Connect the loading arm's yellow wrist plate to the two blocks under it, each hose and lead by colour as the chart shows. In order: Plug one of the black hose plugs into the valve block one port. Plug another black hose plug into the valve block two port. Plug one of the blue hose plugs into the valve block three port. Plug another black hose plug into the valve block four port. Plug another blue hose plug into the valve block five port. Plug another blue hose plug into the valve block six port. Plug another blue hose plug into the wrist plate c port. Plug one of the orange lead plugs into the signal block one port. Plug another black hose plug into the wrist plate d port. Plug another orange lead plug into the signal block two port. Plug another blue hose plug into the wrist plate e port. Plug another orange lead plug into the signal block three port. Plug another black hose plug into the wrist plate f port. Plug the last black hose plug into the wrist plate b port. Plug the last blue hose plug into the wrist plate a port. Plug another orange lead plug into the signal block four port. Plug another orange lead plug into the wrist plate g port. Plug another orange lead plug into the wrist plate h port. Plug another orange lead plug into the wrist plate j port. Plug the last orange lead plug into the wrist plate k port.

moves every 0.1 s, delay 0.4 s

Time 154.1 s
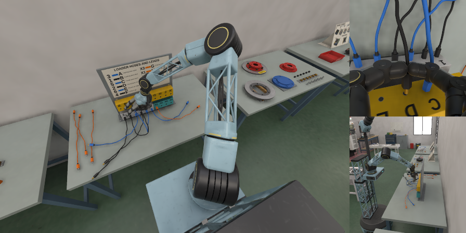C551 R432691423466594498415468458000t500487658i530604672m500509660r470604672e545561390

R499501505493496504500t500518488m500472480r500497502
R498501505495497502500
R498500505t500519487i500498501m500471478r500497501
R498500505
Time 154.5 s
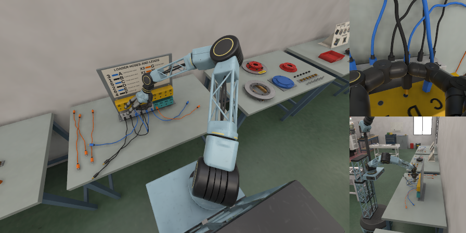C551 R432691424461591485419459458000t500487658i530602673m500509661r470602672e552571395

R498500506501501500500t500519486i500497501m500470477r500498501
R498498504505503500500
R498493501510504500500t500520486i500498501m500468476r500498501
R498490499514505500500
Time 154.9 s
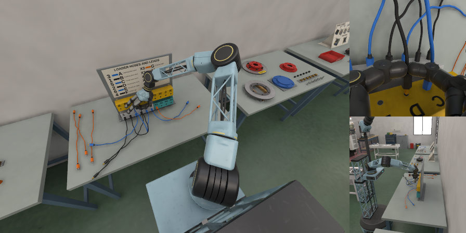C551 R432691426460589479422454458000t500487658i530599674m500509661r470598674e555581398

R498490500516506500500t500521485i500498501m500467474r500498501
R498492500516506500500t500523483i500498501m500467473r500498501
R499493501516504500500
R500495503507501498500
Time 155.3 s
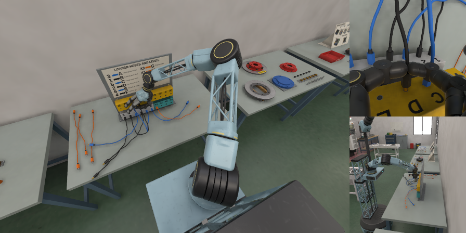C551 R431690427459591491419459457000t500487659i530597675m500509662r470596675e552571394

R500496506497498496500
R500497510494498496500e509521513
R497497511
R493497509
